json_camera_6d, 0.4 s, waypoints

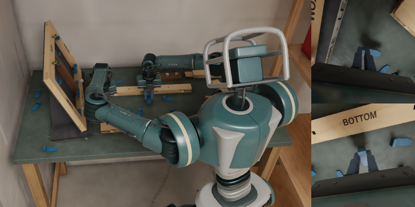R -35 -34 1696, -4 74 68, 99 -6 12, 20. L -241 9 1638, -4 74 67, 89 -28 36, 8. Base. Camera 1149, 4 -74 -67
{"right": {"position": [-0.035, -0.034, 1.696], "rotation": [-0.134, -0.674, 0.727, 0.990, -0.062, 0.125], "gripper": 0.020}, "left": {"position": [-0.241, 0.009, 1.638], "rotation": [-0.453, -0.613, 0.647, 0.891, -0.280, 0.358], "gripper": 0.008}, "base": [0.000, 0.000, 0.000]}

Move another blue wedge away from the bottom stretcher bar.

{"right": {"position": [0.050, -0.032, 1.685], "rotation": [-0.125, -0.672, 0.730, 0.991, -0.054, 0.120], "gripper": 0.000}, "left": {"position": [-0.163, -0.020, 1.660], "rotation": [-0.452, -0.613, 0.648, 0.891, -0.280, 0.357], "gripper": 0.000}, "base": [0.000, 0.000, 0.000]}
